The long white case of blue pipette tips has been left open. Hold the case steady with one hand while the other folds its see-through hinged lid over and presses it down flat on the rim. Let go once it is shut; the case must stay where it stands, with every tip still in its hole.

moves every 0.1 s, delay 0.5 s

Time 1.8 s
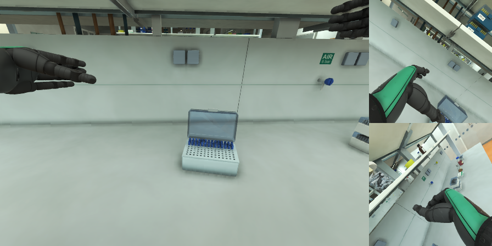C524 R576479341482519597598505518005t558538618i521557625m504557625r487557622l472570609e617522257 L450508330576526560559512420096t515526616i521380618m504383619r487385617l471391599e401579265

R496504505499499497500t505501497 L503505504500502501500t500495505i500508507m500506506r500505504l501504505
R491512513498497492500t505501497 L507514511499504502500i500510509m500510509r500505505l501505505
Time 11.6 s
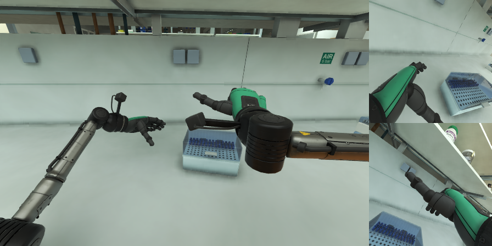C524 R533537348506562578520423560000t613557556i520556625m504557626r488557621l473571609e608525272 L478571380581558488485500401096t515532611i521374611m504374612r487374609l471380589e425573283

Rt500501500
hold
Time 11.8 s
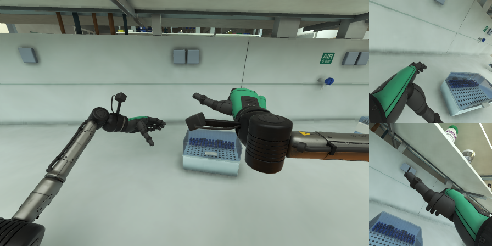C524 R533537348506563578520423560000t613554556i520556625m504557626r488557621l473571609e608525272 L478571380581558488485500401096t515532611i521374611m504374612r487374609l471380589e425573282

Rt500501500
Rt500499500
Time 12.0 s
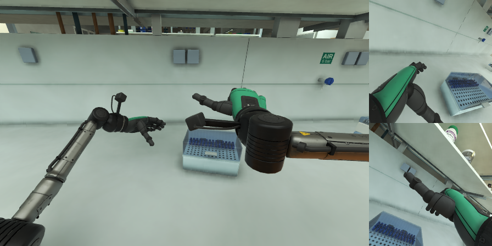C524 R533537348506563578520423560000t614554556i520556625m504557626r488557621l473571609e608525272 L478571380581558488485500401096t515532611i521374611m504374612r487374609l471380589e426573282

Rt501497501
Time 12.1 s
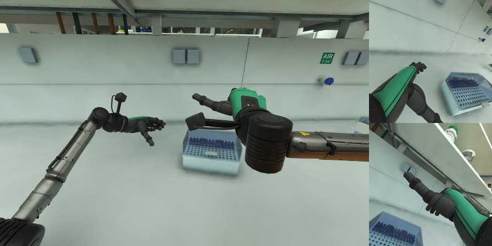C524 R533537348506563578520423560000t614554555i520556625m504557626r488557621l473571609e608525272 L478571380581558488485500401096t515532611i521374611m504374612r487374609l471380589e426573283

Rt501498500
hold
Rt500498501
hold
hold
Rt500501500
Rt499502500
hold
Rt500499500
Rt500501500
Rt499502500
Rt499502500
Rt500500499
Rt500501500
hold
Rt500501500
Rt501499499
Rt501498499
Rt501497500
hold
Rt500499500
hold
Rt500501500
Rt499502500
Rt500501500
Rt500499501
Rt500499500
Rt500499501
Rt500500499
Rt500501500
hold
Rt500501500
Rt500498500
Rt501497500
Rt501498500
Rt500501500
Rt500500501
Rt500499500
hold
hold
Rt500501500
hold
hold
Rt500499500
Rt501498500
hold
hold
Rt500499499
hold
Rt500501500
Rt499504501
hold
Rt499500501
Rt500498500
hold
Rt499502500
Rt499504501
Rt498504501
Rt500501500
Rt501498500
Rt501498500
Rt501498500
Rt501498499
hold
Rt501498499
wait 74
done
